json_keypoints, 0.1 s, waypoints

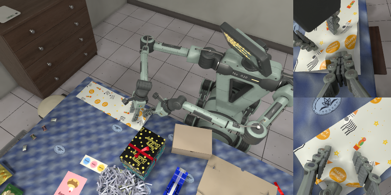R 474 -465 22, 17 -20 -97, -74 -67 0, 50. L 427 -406 21, 11 -68 -72, -99 -16 0, 0. Camera 974 -117 972, -54 -28 -79, -47 88 1
{"right": {"points": [453.3, -441.2, 137.9, 500.1, -441.3, 22.0, 447.9, -488.2, 22.2]}, "left": {"points": [413.9, -324.2, 107.4, 417.3, -407.9, 20.9, 437.1, -404.7, 20.9]}}

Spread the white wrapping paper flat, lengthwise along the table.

{"right": {"points": [453.0, -442.9, 134.5, 499.6, -441.4, 18.6, 448.4, -489.1, 18.5]}, "left": {"points": [414.6, -326.1, 104.7, 418.3, -410.5, 18.9, 438.5, -407.1, 18.9]}}
